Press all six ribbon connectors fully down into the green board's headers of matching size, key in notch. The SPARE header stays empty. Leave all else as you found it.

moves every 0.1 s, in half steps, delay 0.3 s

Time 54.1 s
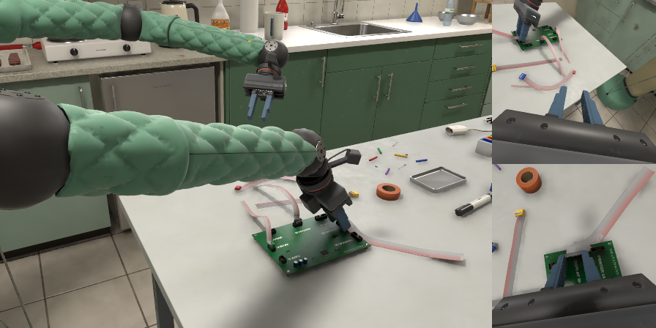C525 R552631441546586523546499411039e441544342 L508601521478561424404500528028e402551610

R498460499
R509466505
R519486508502500501500
R514496509
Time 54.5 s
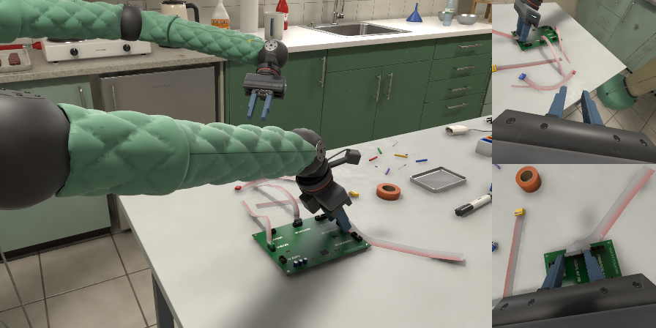C525 R552630441546586523546499411037e441543341 L508601521478561424404500528028e402551610

R506498502
hold
R497496497500500500480
hold
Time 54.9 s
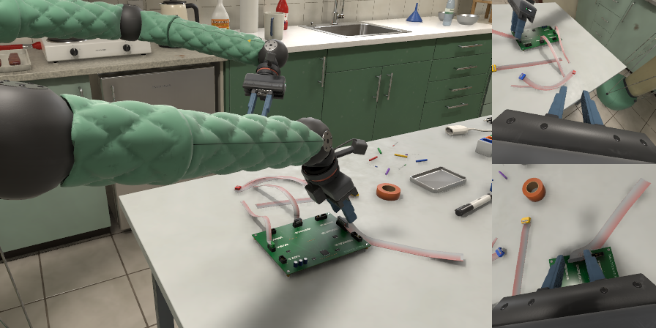C525 R555626443546586523546500411037e442542344 L508601521478561424404500528028e402551610

R496496499
hold
hold
R499500497
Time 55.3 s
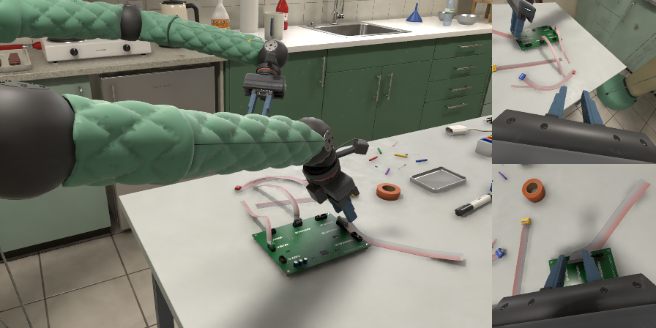C525 R555626442545586523546500411017e442542344 L508601521478561424404500528028e402551610

R497504497e507514525
R496506499
R498506499
R496508499
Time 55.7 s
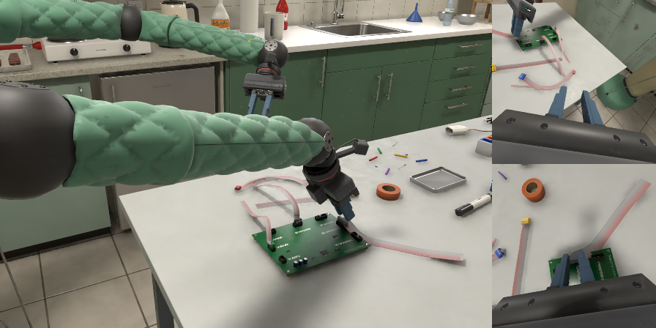C525 R555627442545586523546500411017e442542344 L508601521478561424404500528028e402551610

R496510499
R496514499
R496518499
R496522499
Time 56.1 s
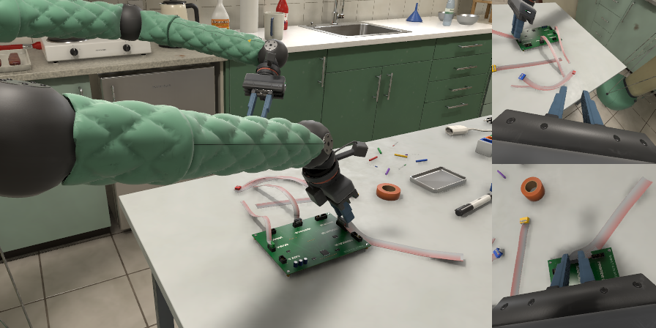C525 R555627442546586524546500411017e442542344 L507601521478561424404500528028e402551610

R496526499
R498530499
R498534499
R498538499
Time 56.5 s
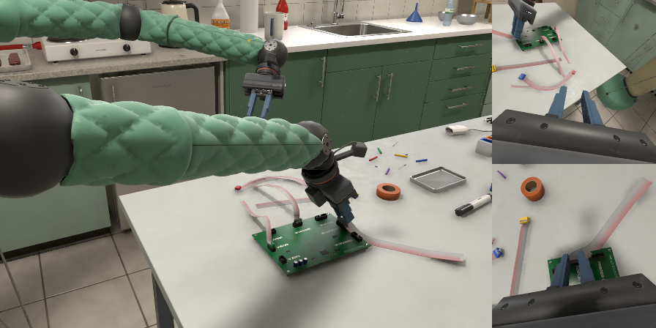C525 R555627442546585524546500411017e442543344 L507601521478562424404500528028e403551610

R498542499
hold
R494532498
R494512498 L499496497
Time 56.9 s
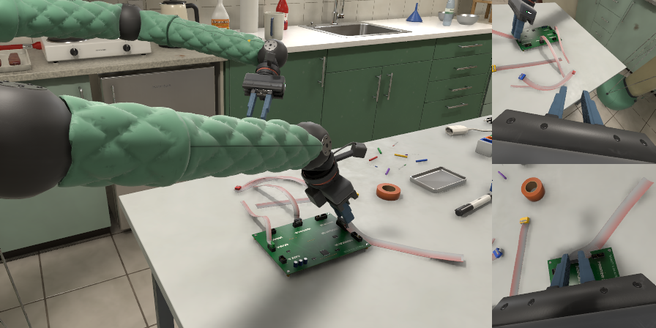C525 R555628443547585524546500411017e442544345 L507601521478561424404500528028e403551610

R494492498
R494488498
hold
hold
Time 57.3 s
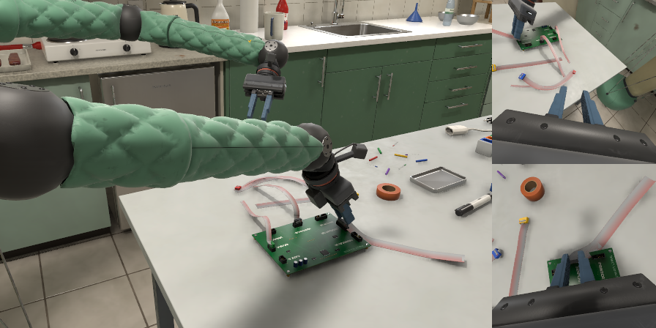C525 R555628443546586524546500411017e442543345 L508602521478561424404500528028e403551610

R494490498
hold
hold
R500500500
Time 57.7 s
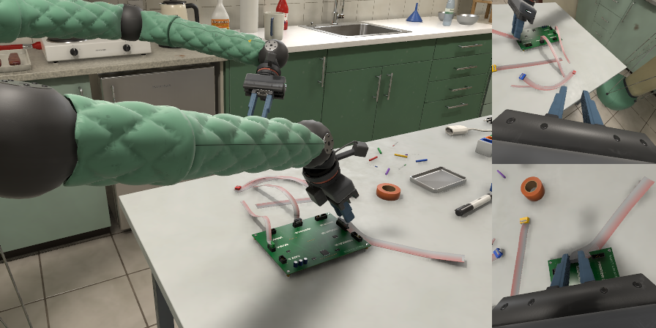C525 R555627442546586523546500411017e442542344 L508601521478561424404500528028e402551610

hold
R498498499
hold
hold
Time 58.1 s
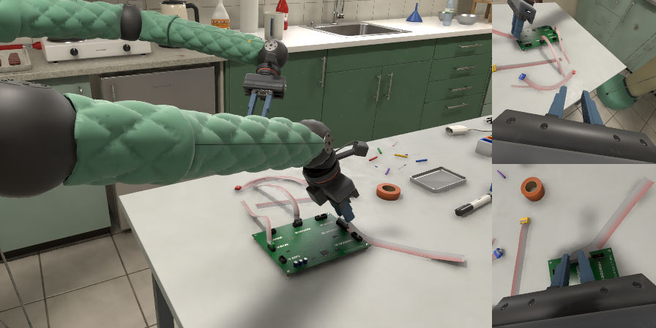C525 R555627443545586523546500411017e442542344 L508601521478561424404500528028e402551610

R483460486501502498503 L493508483498502499500
R467426473503502499507 L489520467496504499497
R455410450503504497500 L486524458497506497500
R444426437504506495505 L485522460497506497500
R436440422502506492500 L487526462495506496500
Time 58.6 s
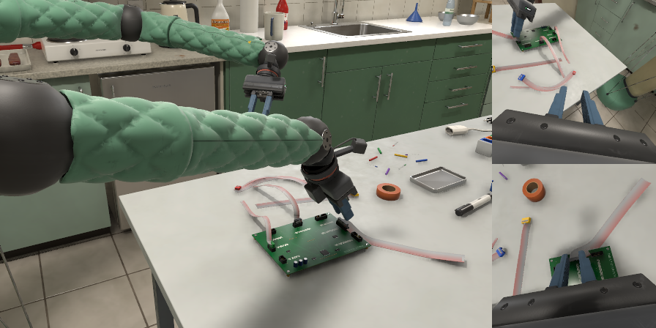C525 R552620440546585523545500411024e440537339 L507603518477560424404501530028e403552609

R430456414502506494505 L487528462494506498500
R430468409504506495500 L488530465496506499500
R430472409504506495504e448486411 L488528463497506497500
R430476409502506494500 L488528465495504496500
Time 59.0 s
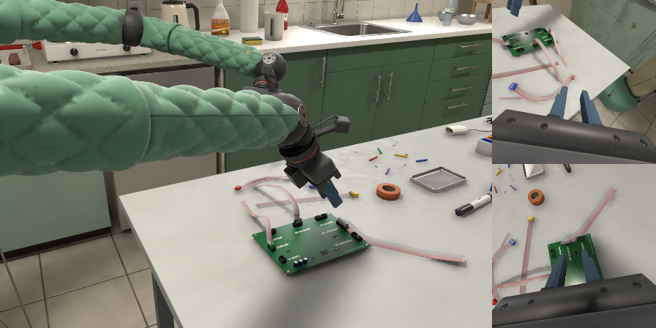C525 R540608426551583523541500409034e432529319 L504609510475558423406504534025e405556607

R428476409502508494500 L487528467494504498500e522522477
R428478409504508495500 L489530469496506499500
R428478407504506495500 L489530467497506497500
R428480407502506494500 L489532469497506497500
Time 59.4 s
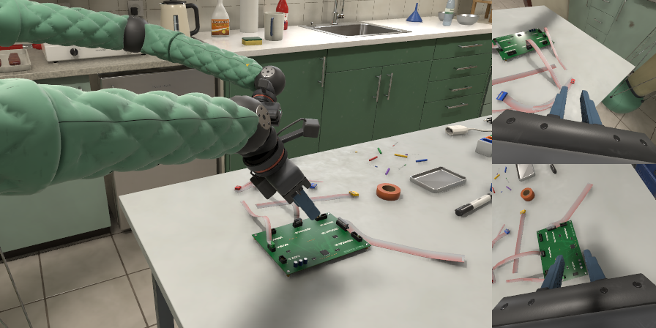C525 R526603407556580522537500407038e419525298 L502616503473556422407506537025e407560605

R428482409502506494503 L489532474496504499500
R427484411502506494500e421504430 L493520483496502499500
R428486409502506492500e413504429
R426486406502508492500e408508432
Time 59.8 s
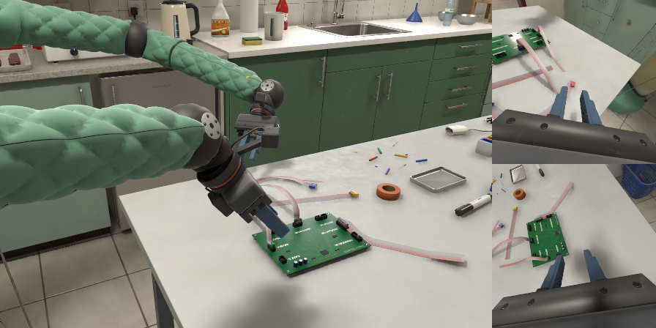C525 R513599390560577521533500406038e406525283 L500622497470555422409508540025e408563603

R428490409502508494500e408512438
R430490409502506494500e406510444
R434496417502506494500
R450498438
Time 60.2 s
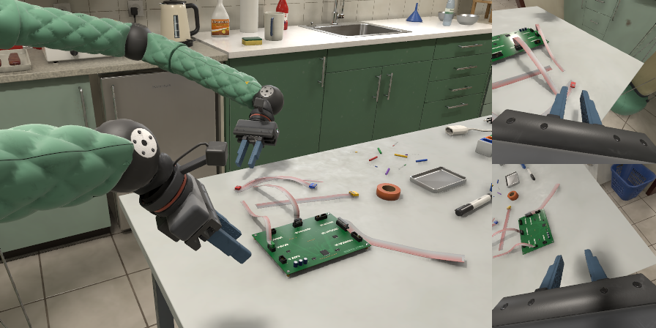C525 R498597371565574519528500404041e386526267 L500624496470554421409509541025e409565602

R466500460501502498500
R484498483
R494498494
hold
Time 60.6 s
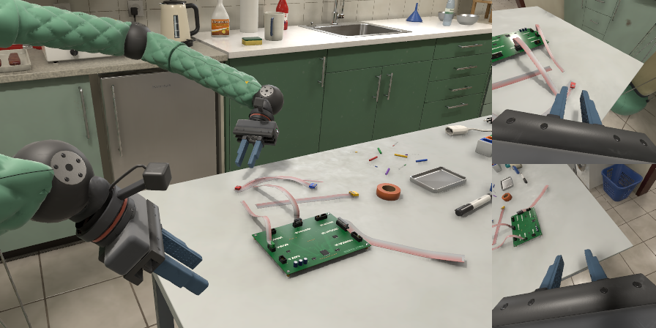C525 R486596356568571517525500403041e366528256 L500624496470554421409509541025e409564601

hold
hold
hold
hold
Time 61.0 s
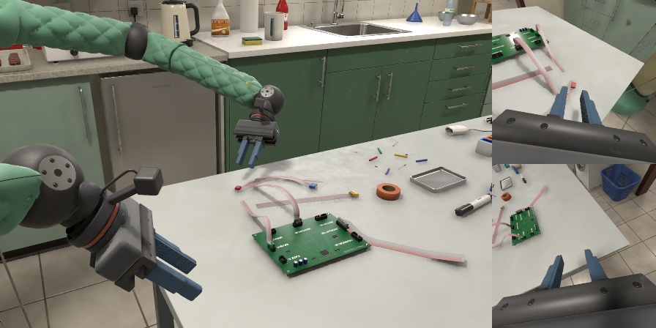C525 R485596355568571517525500403041e363528255 L500624496470554421409509541025e409564601

R497498501 L497496503
hold
R497496501
R497496501
hold
L495504490500500500495
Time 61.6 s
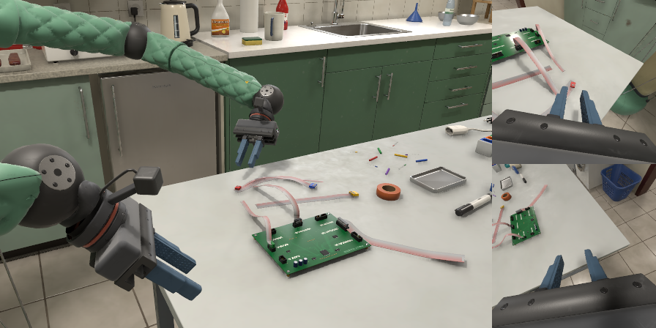C525 R485596355568571517525500403041e363528255 L500624496470554421409509541025e409564602

L487516473
L483526461
L483528459
L485524466
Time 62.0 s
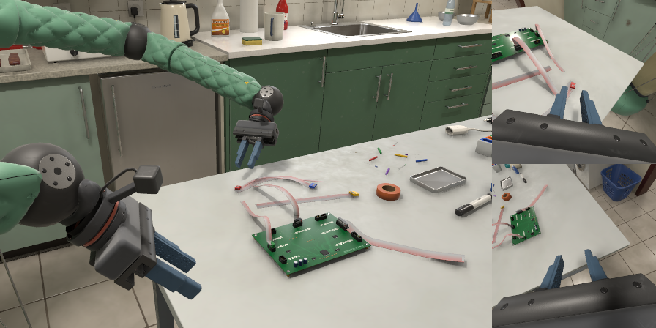C525 R485596355568571517525500403041e363528255 L499626494470554421409509541020e409565601

L489520476
L492514485
L495508490
L497502495
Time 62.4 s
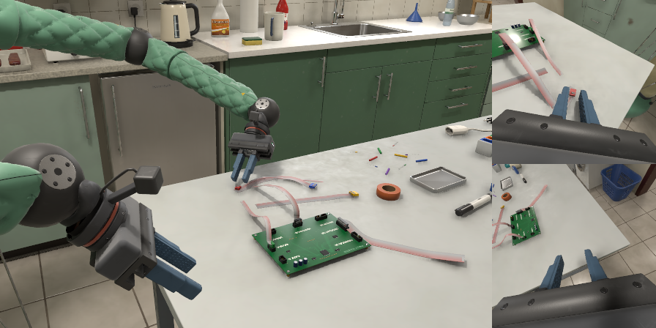C525 R485596355568571517525500403041e363528255 L496631487470554421409509541020e411569599

hold
L498498499500502500480
hold
hold
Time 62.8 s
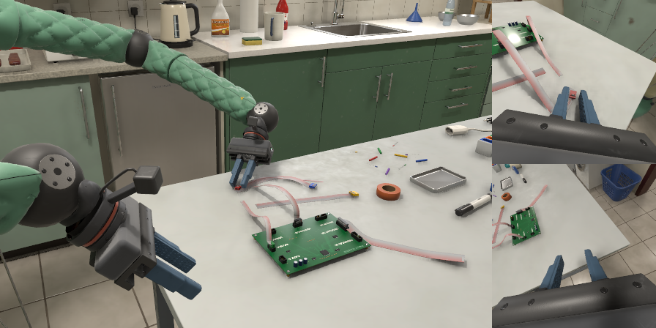C525 R485596355568571517525500403041e363528255 L496633485470554421409509541020e411570598

hold
L497496501
L497488501
L497478501
L498468499
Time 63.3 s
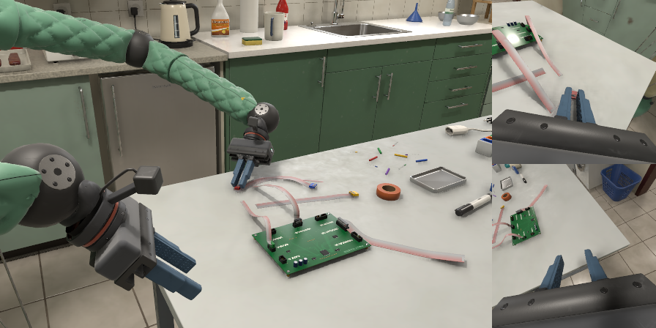C525 R485596355568571517525500403041e363528255 L496633485469554421409509542011e411570598

L498466499
L498476499
hold
hold
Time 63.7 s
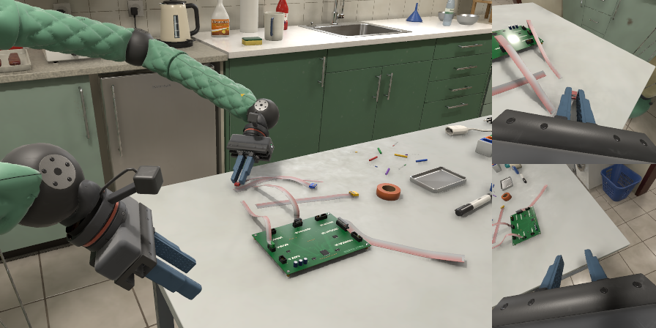C525 R485596355568571517525500403041e363528255 L496629485470554421409509541011e411568599

hold
hold
hold
hold
L498498499
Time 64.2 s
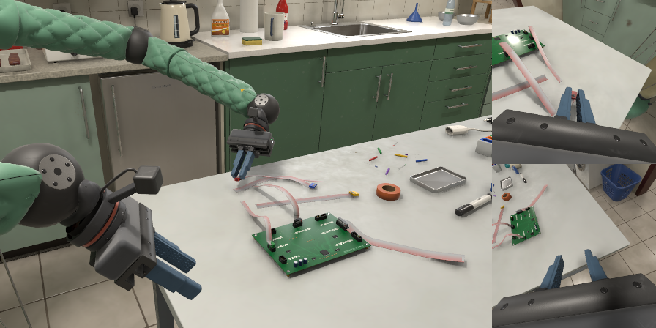C525 R485596355568571517525500403041e363528255 L496627485469554421409509541011e411567599

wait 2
L498496499
L497494497503496499500
L496488484509486497500e506486502
L494482471516476495500e501474509
L494476465519470493500e504468508
L495476463521466494500
L495478463522466496500
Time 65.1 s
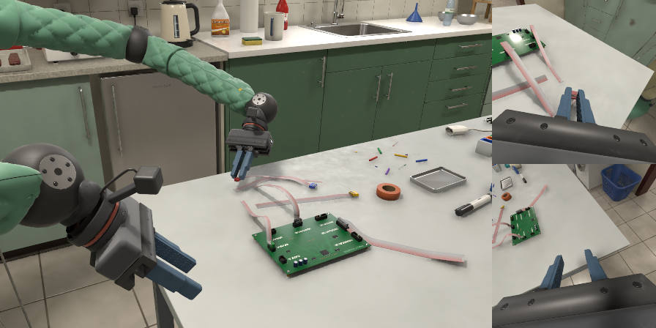C525 R485596355568571517525500403041e363529255 L496627484473556422408509538011e410566600

L495480463521468498500
L497480461521468498500
L497480461521468500500
L497480461520466502500
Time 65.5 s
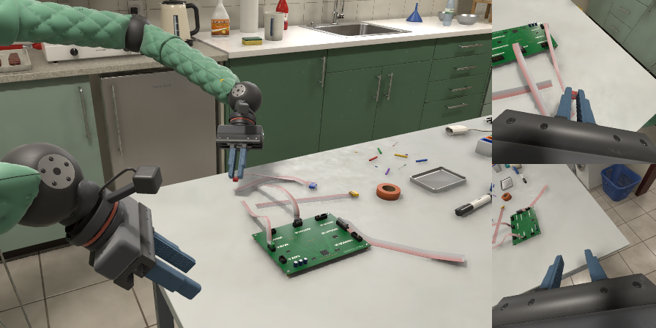C525 R485596355568571517525500403041e363529255 L495622475495570428401508515011e411555603

L495482461522466503500
L495484461522466503500
L497484461522468505500
L498486460521468506500e554474448
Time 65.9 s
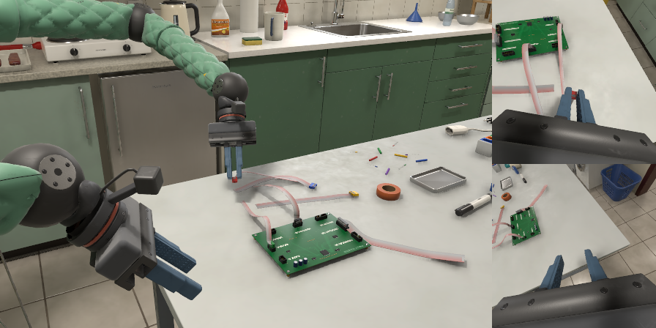C525 R485596355568571517525500403041e363529255 L495619467510579440401506492011e416547599

L499486462520468508500e556474442
L499486462520466510500e554480439
L497488461520466510500e557482432
L498488460518468510500e555484429
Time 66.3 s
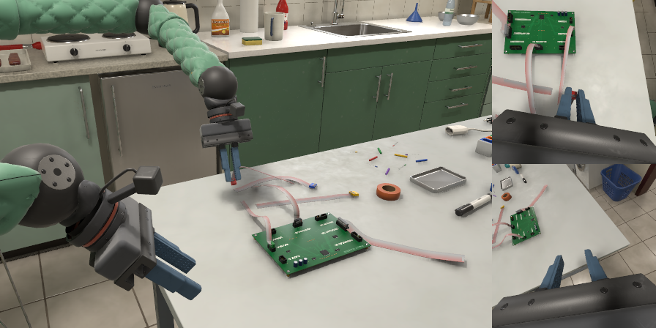C525 R485596355568571517525500403041e363529255 L494616459519588456405506470011e426541590

L500490460517468512500e555486425
L501488463517466514500e551484424
L499492462517468514500
L499492462515468513500
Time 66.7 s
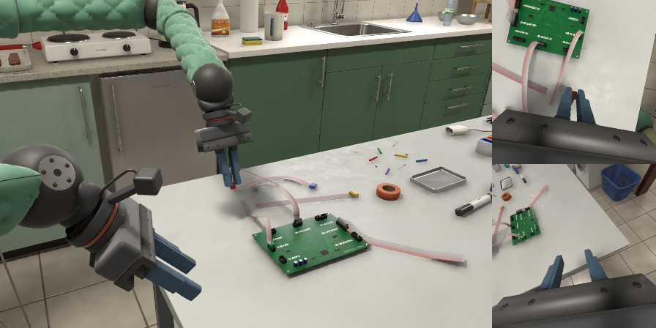C525 R485596355568571517525500403041e363529255 L494614450520594473414504449011e436536578

L499498462514468515500
L503492463514468517500
L503492463514468517500
L504494461511466518500
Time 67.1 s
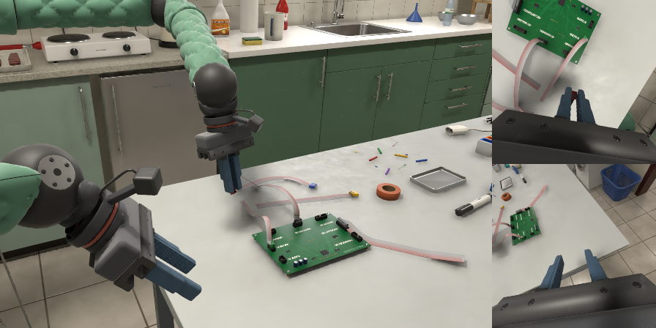C525 R485596355568571517525500403041e363528255 L495613442515598489428503430011e445534563

L504496461509468518500
L503498463509468518500e529506425
L505498464509468519500e526504424
L507498464509468519500e522512429
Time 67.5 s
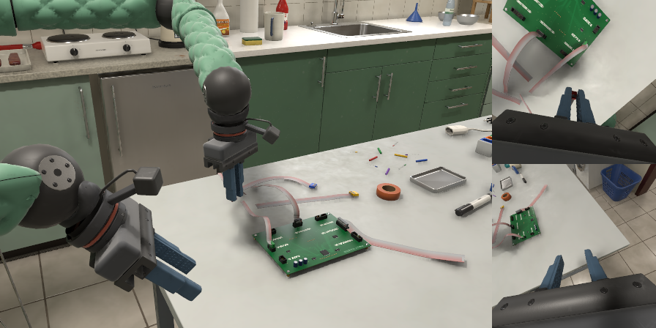C525 R485596355568571517525500403041e363527255 L496613434503600500446502416011e451533549

L507498464507468519500
R497500503500502500500 L505508464504468520500
L509504465502468520500
L508506467502466520500
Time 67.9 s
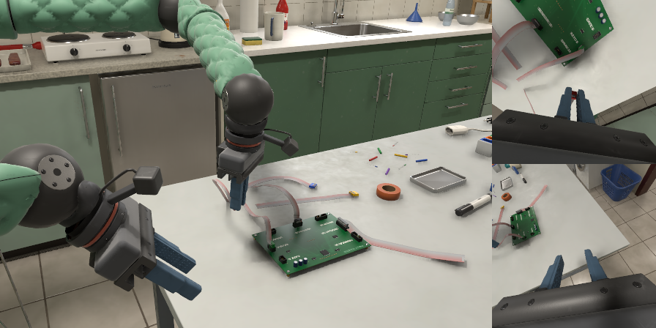C525 R485596355568571517525500403041e363528255 L498612427490599505464501407011e454533539

L508506467502466521500
L510508468500468521500
L512510468498468520500
L513510466496468520500
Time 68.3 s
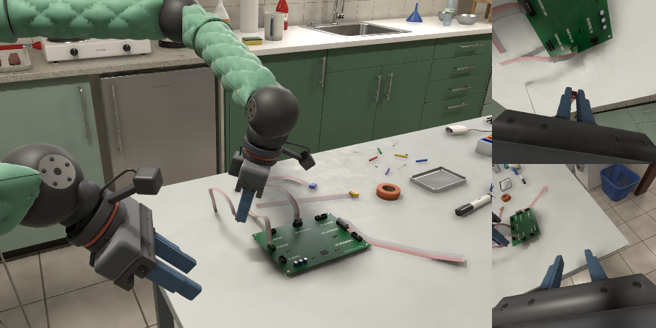C525 R485596355569571517524500403041e363529255 L500615418473596503491501400011e457539526

L514512469496468520500
L516514474496468520500
L519516479494468519500
L524518489492466519500
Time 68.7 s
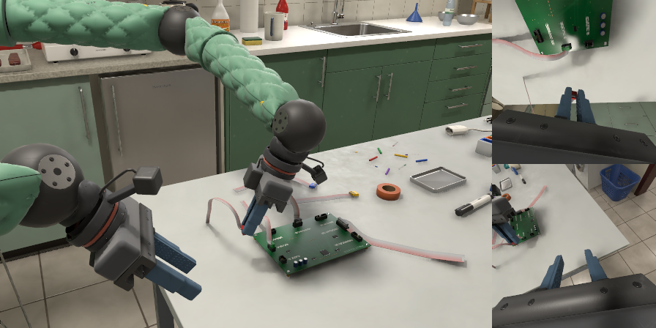C525 R485596355569571517524500403041e363529255 L503617410458591494514500401011e458546519

L530520499493468517500
L543526515494476513500
L556532530495486509500
R497498501 L551526530
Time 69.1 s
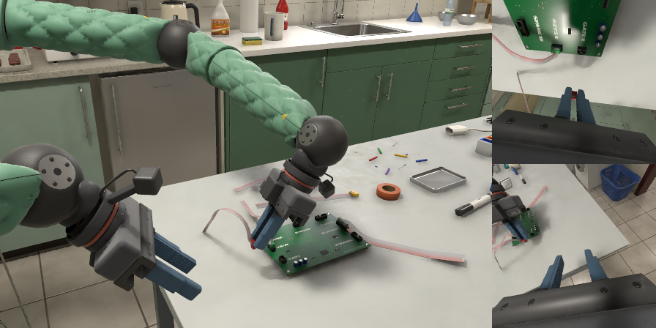C525 R485596355569571517524500403041e363529255 L507621406450584481534500406011e458551517

L537516522
L519504512
hold
hold
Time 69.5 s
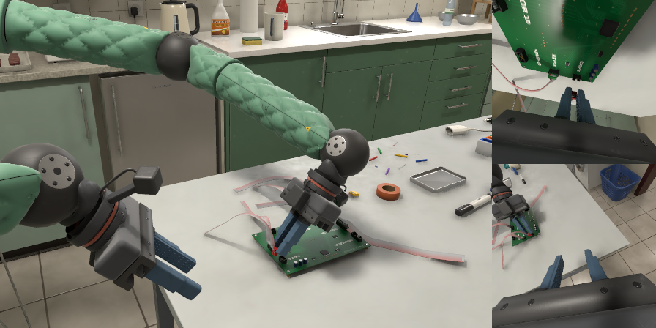C525 R485596355569571517524500403041e363529255 L517627411446580472546500411011e457558514

hold
L497498503
hold
L497498503505500497500
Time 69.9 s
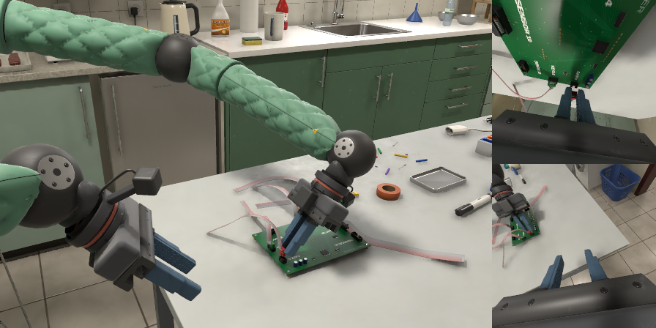C525 R485596355569571517524500403041e363529255 L520628412447580472545500411011e457558512

L499498504511498493500
L499500504516498488500
L498502506519500487500
L499500504516500488500
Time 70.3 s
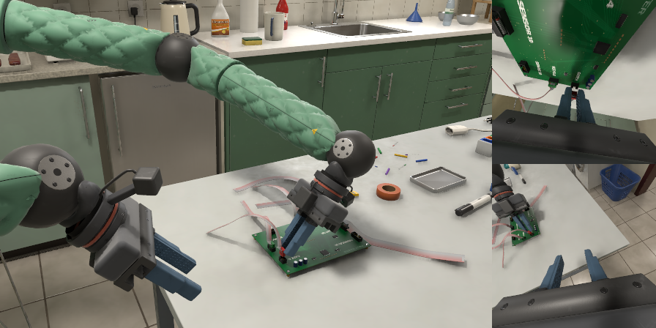C525 R485596355569571517524500403041e363529255 L520628412449582475546502411011e457556512

L501502504
L499506504
L497506503
L497502501
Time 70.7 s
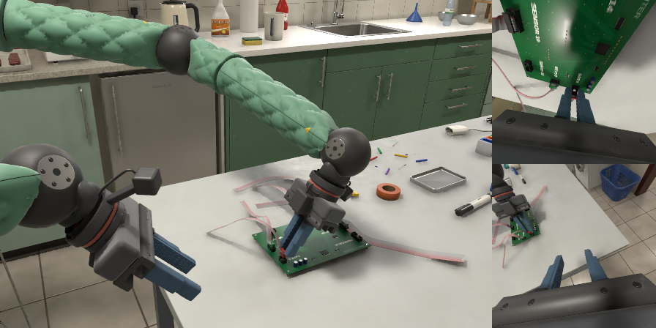C525 R485596355569571517524500403041e363529255 L520629413455588484547508412011e458553511

hold
hold
L496500501
L496498501
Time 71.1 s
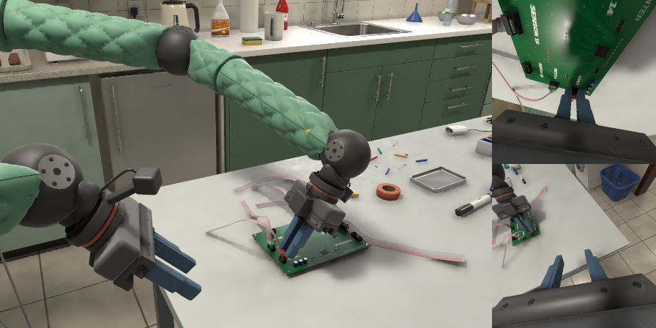C525 R485596355569571517524500403041e363529255 L520630413455588484547508412011e458553511

L496498499
hold
L496498501498500499500
L496498501495500496500
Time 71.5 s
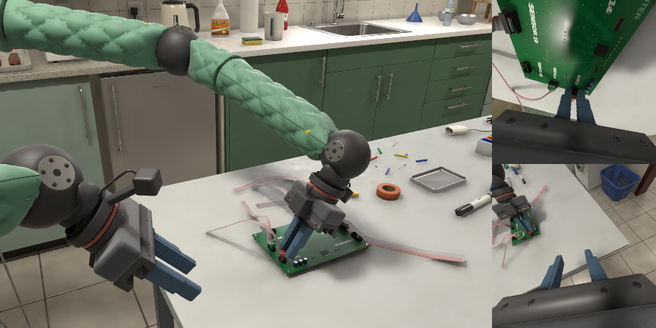C525 R485596354568571517524500403041e363529255 L520630413455588484547508412011e458553511

L496498501493500496500
L496500501492500498500
L496500501489500507500
L495502503487500515500
L497504503489500515500
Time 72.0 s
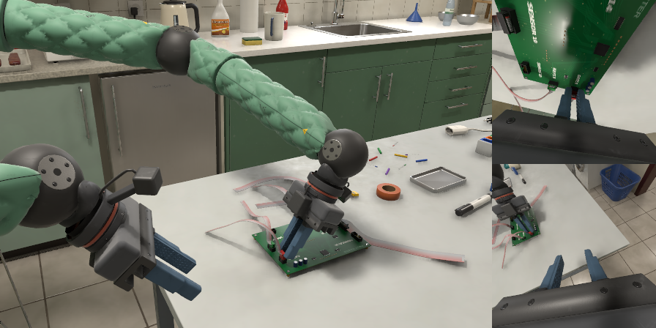C525 R485596355569571517524500403041e363529255 L520630413457588481547504412011e458554514

L499504504490500514500
L501504504
L501504503499500502500
L499504502
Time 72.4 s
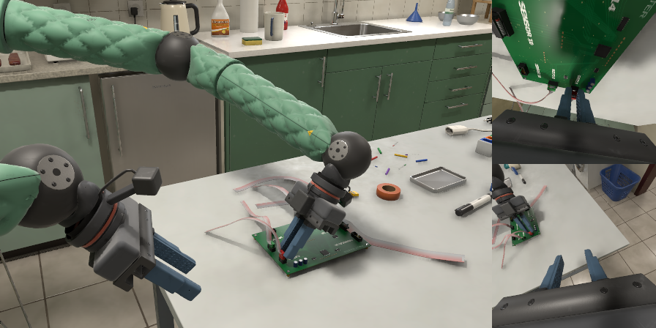C525 R485596354569571517524500403041e363529255 L520630413448581474546501411011e457559512

hold
L497502503
hold
hold
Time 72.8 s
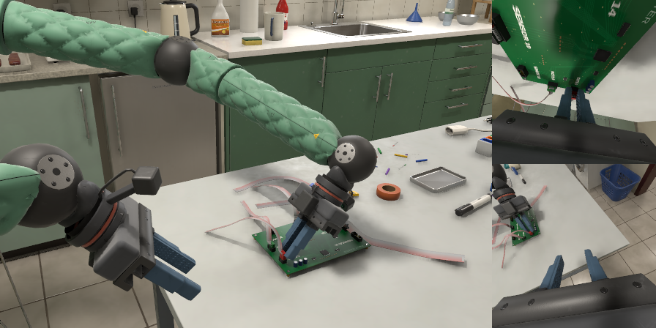C525 R485596355569571517524500403041e363529255 L520630413446580473546501411011e457559511

L495504503
L495506503
L496510501501500498500
L496512501
L495512503
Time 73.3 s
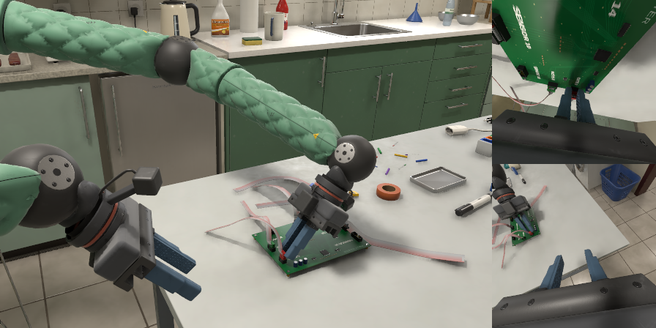C525 R485596355569571517524500403041e363529255 L520630413446580472546500411011e457559511

L495512503
L495510503
L495512503
hold
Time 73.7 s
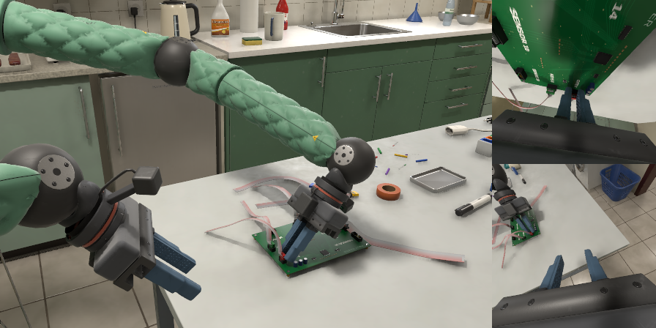C525 R485596355569571517524500403041e363529255 L520632413446580472546500411011e457560511

hold
L495510503
L495506503
L495502503
L495500503
